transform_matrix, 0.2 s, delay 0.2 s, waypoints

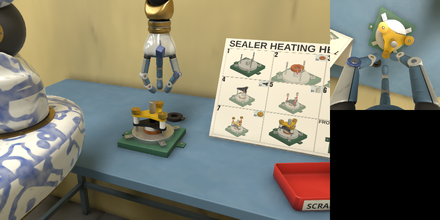R 416 -155 151, -1 -1 -100, 9 100 -1, 28, tips 0 -21 146, 19 11 146, -19 12 147. Base. Camera -280 -458 404, 85 35 -39, 38 -92 0
matrix: -0.995 0.094 -0.010 0.416 0.095 0.996 -0.007 -0.155 0.009 -0.007 -1.000 0.151; gripper: 0.028; thumb: 0.000 -0.021 0.146; index: 0.019 0.011 0.146; middle: -0.019 0.012 0.147
base: 0.000 0.000 0.000

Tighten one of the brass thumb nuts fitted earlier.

matrix: -1.000 -0.010 -0.003 0.423 -0.010 1.000 -0.001 -0.151 0.003 -0.001 -1.000 0.136; gripper: 0.027; thumb: 0.000 -0.020 0.146
